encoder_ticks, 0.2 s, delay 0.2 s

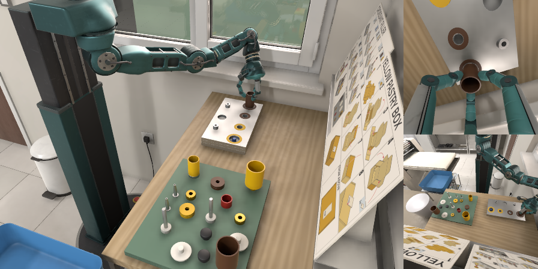R joints -56 69 35 -42 -108 -91, 458 445 102, 0 0 -100, -72 70 0, 34, tips 0 -26 152, 22 12 152, -22 12 152. Torso joints 606. Base. Camera 793 -720 810, -35 71 -61, 90 44 -1
1406,2834,2450,1575,817,1007,34,0,-26,152,22,12,152,-22,12,152,606,0,0,2048

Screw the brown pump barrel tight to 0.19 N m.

1409,2887,2333,1592,817,1111,19,0,-9,145,1,1,142,-2,1,142,606,0,0,2048
